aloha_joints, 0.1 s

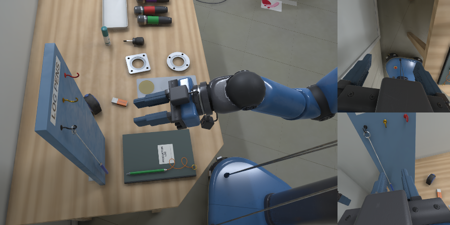R joints -19 1 126 -10 -58 10, 588 -75 1190, 93 17 -34, 17 -99 -3, 35. L joints 5 28 76 0 -104 -5, 597 260 982, 0 0 -100, 0 -100 0, 94. Torso joints 803. Camera 534 151 1683, -1 -43 -90, -99 -9 6
[0.086, 0.487, 1.330, -0.001, -1.817, -0.086, 1.00, -0.330, 0.016, 2.202, -0.170, -1.006, 0.178, 0.37, 0.803]

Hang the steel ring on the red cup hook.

[0.086, 0.487, 1.329, 0.000, -1.816, -0.086, 1.00, -0.376, 0.072, 2.090, -0.263, -0.733, 0.235, 0.37, 0.803]
